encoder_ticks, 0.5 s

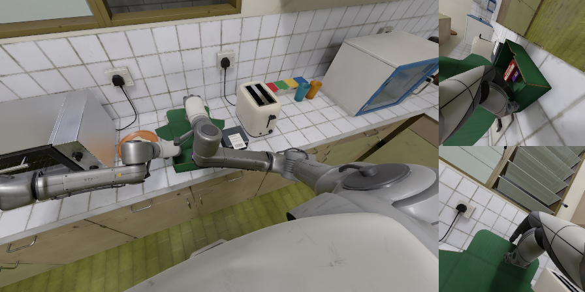R joints 28 30 -53 119 -37 -77 79, 637 -110 265, 72 2 -69, 69 -14 71, 16, tips 15 28 134, 17 73 136, 7 47 80, -11 44 71. L joints 62 41 -97 104 19 -25 13, 601 -2 63, 50 -4 -87, 7 100 0, 0, tips 17 -38 134, 19 -57 135, 7 -49 67, -12 -47 60. Torso joints 848. Base. Head -23 53. Camera 125 -29 693, 55 -24 -80, -39 -92 0
2368,2390,1447,3398,1628,1169,2945,16,15,28,134,17,73,136,7,47,80,-11,44,71,2758,2517,945,3233,2263,1765,2201,0,17,-38,134,19,-57,135,7,-49,67,-12,-47,60,848,0,0,2048,1786,2649

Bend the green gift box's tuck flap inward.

2336,2403,1407,3330,1433,1235,3059,2,16,37,134,17,62,136,6,47,80,-11,44,72,2752,2513,945,3223,2261,1771,2199,0,15,-71,119,23,-28,120,7,-49,67,-12,-47,60,848,0,0,2048,1787,2648
